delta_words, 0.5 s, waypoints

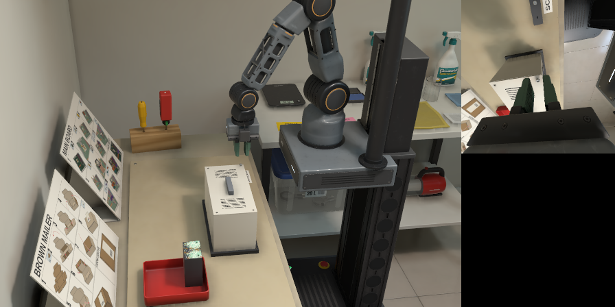R 50 912 1513, -1 100 -1, 99 1 14, 20. Base. Camera 1920, 1 52 85, 100 -2 0

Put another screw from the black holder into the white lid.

R left 1 down 138 away 109 tipaway 0 B500500500
